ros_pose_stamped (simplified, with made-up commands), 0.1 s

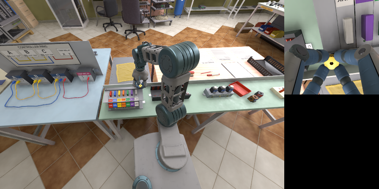R 521 115 164, 0 0 -100, 83 56 0, 20, tips 0 -19 157, 19 0 156, 0 20 157, -20 0 157. Base. Camera 13 156 738, 59 -6 -81, -10 -99 0
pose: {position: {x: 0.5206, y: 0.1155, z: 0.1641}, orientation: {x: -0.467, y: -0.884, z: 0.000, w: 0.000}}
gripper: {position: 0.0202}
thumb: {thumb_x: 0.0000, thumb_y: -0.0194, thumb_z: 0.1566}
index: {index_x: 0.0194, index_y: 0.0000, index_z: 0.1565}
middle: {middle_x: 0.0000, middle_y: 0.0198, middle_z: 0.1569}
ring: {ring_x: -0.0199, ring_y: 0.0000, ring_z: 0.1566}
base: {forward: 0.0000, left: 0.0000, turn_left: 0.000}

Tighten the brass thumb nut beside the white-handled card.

pose: {position: {x: 0.5215, y: 0.1143, z: 0.1650}, orientation: {x: -0.667, y: -0.745, z: 0.000, w: 0.000}}
gripper: {position: 0.0054}
thumb: {thumb_x: 0.0000, thumb_y: -0.0025, thumb_z: 0.1477}
index: {index_x: -0.0046, index_y: 0.0000, index_z: 0.1425}
middle: {middle_x: 0.0000, middle_y: -0.0059, middle_z: 0.1420}
ring: {ring_x: 0.0057, ring_y: 0.0000, ring_z: 0.1417}
